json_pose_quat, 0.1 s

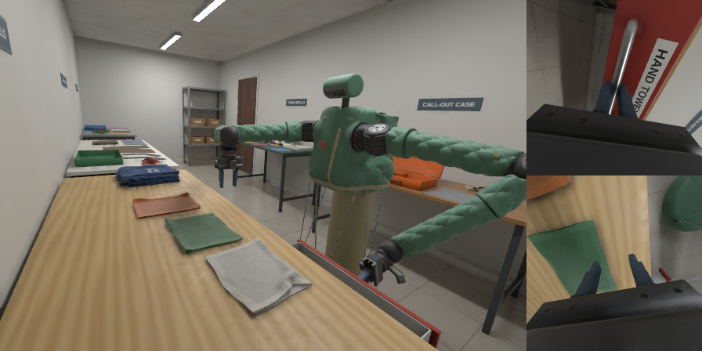R 762 1 964, 1 0 -100, -100 0 -1, 50. L 504 515 699, 92 0 -40, 40 0 92, 14. Base. Camera 1214 944 1264, -54 -81 -24, -84 55 6
{"right": {"position": [0.762, 0.001, 0.964], "rotation": [0.002, -0.706, 0.708, -0.002], "gripper": 0.050}, "left": {"position": [0.504, 0.515, 0.699], "rotation": [0.387, 0.590, 0.593, 0.387], "gripper": 0.014}, "base": [0.000, 0.000, 0.000]}

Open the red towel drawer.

{"left": {"position": [0.475, 0.515, 0.698], "rotation": [0.383, 0.593, 0.595, 0.384], "gripper": 0.000}}
